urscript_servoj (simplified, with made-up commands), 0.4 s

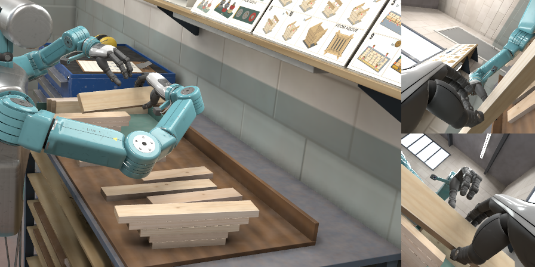R joints 85 19 -56 73 141 -62 -66, 524 61 213, -19 76 -62, -15 60 78, 51, tips 14 13 125, 21 79 125, 4 79 126. L joints 84 59 -43 132 86 -44 0, 466 91 261, 47 -48 -74, -19 77 -61, 40, tips 15 -19 125, 21 -74 125, 4 -74 125. Torso joints 203. Base. Camera -123 -1660 696, 42 85 -31, 90 -42 10
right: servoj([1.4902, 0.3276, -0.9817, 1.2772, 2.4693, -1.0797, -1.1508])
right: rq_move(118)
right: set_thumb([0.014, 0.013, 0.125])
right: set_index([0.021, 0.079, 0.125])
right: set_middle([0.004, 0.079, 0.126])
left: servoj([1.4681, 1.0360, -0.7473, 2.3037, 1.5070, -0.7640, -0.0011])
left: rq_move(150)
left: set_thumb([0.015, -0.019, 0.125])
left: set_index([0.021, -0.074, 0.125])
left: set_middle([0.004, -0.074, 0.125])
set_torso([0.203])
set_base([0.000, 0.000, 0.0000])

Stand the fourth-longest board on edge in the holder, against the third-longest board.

right: servoj([1.4907, 0.3278, -0.9817, 1.2766, 2.4701, -1.0802, -1.1494])
right: rq_move(158)
right: set_thumb([0.019, 0.053, 0.113])
right: set_index([0.020, 0.053, 0.119])
right: set_middle([0.004, 0.065, 0.122])
left: servoj([1.4512, 1.0271, -0.7603, 2.3147, 1.4671, -0.7533, 0.0158])
left: rq_move(175)
left: set_thumb([0.015, -0.025, 0.125])
left: set_index([0.021, -0.069, 0.125])
left: set_middle([0.004, -0.070, 0.125])
